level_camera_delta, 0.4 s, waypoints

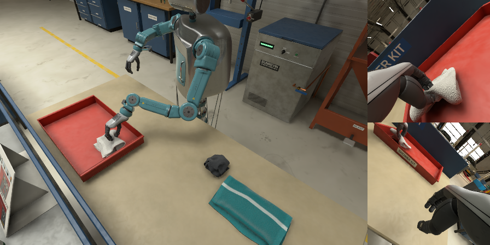R -344 723 1345, 0 100 0, -74 0 -67, 35, tips 15 22 124, 21 72 126, 4 72 125. L -362 790 764, -17 97 -17, 68 24 69, 10, tips 10 -35 123, 21 -59 124, 4 -63 126. Base. Camera 1675, 0 67 74, 100 -1 0

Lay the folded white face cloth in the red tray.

R500500500500500500501t500500500i500500500m500500500 L524528525504499496490t507485495i499509497m500507498 B500500500
